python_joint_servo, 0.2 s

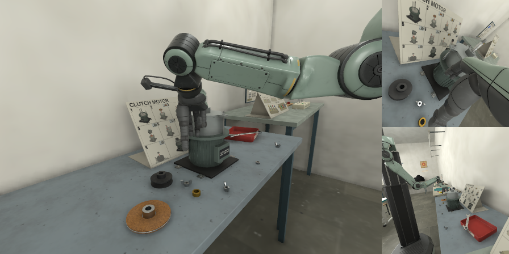R joints -104 30 75 -38 -103 82, 54 602 166, 1 0 -100, 97 23 0, 115, tips 19 -13 147, 31 125 149, 8 125 150, -14 48 79. Torso joints 705. Base. Camera -434 366 337, 88 42 -24, 42 -91 -4
arm.servo_j([-1.822, 0.516, 1.315, -0.669, -1.791, 1.423])
arm.gripper.move(0.115)
arm.move_thumb(0.019, -0.013, 0.147)
arm.move_index(0.031, 0.125, 0.149)
arm.move_middle(0.008, 0.125, 0.150)
arm.move_ring(-0.014, 0.048, 0.079)
torso.move(0.705)
base.move(0.000, 0.000, 0.000)

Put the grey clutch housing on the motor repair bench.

arm.servo_j([-1.780, 0.488, 1.524, -0.656, -1.805, 1.155])
arm.gripper.move(0.108)
arm.move_thumb(0.019, -0.007, 0.148)
arm.move_index(0.031, 0.119, 0.150)
arm.move_middle(0.008, 0.117, 0.150)
